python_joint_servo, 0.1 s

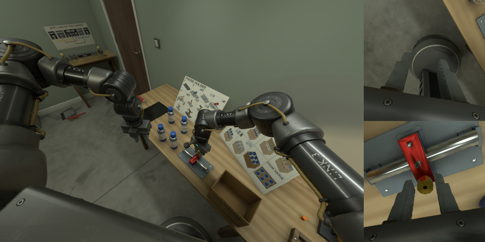R joints 90 -11 -130 72 -51 10 -143, 518 14 71, 1 0 -100, 64 77 0, 31. L joints 110 44 -116 129 -71 3 0, 420 289 242, 0 0 -100, 14 -99 0, 39. Torso joints 829. Base. Camera 129 20 727, 68 17 -71, 24 -97 0
right.servo_j([1.564, -0.193, -2.268, 1.265, -0.894, 0.183, -2.492])
right.gripper.move(0.031)
left.servo_j([1.914, 0.768, -2.032, 2.245, -1.245, 0.058, 0.004])
left.gripper.move(0.039)
torso.move(0.829)
base.move(0.000, 0.000, 0.000)

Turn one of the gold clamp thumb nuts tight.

right.servo_j([1.563, -0.193, -2.268, 1.264, -0.895, 0.182, -2.489])
right.gripper.move(0.000)
